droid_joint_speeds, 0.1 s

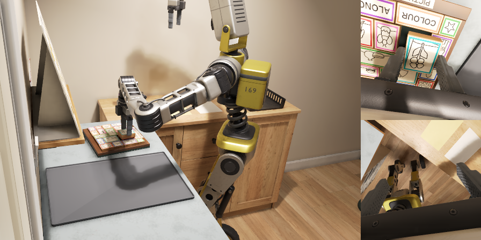R joints -24 140 54 84 -45 107 -144, 387 -253 451, 0 0 -100, 0 -100 0, 110. L joints 61 54 -67 111 -106 95 -79, 409 234 73, 0 1 -100, -75 67 0, 51. Torso joints 453. Base. Camera -181 1444 756, 25 -87 -42, -95 -31 7

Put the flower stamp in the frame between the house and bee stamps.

[-0.01, -0.01, 0.00, -0.01, -0.01, 0.00, -0.01, 0.00, 0.03, -0.18, -0.04, -0.17, -0.02, 0.02, -0.05, 0.62, 0.000, 0.000, 0.000, 0.00]
